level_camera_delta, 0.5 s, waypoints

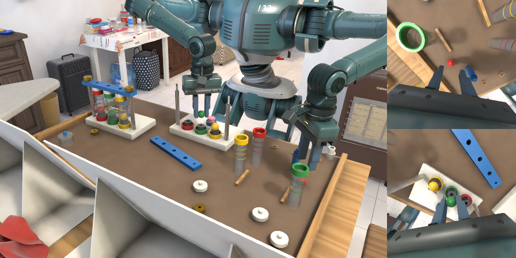R 24 421 873, 0 100 -1, -98 0 -20, 22. L 281 437 638, -3 100 0, -18 0 98, 38. Base. Camera 526, 0 48 88, 100 0 0

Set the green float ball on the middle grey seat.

R499500500500500500495 L499525500500499497500 B500500500
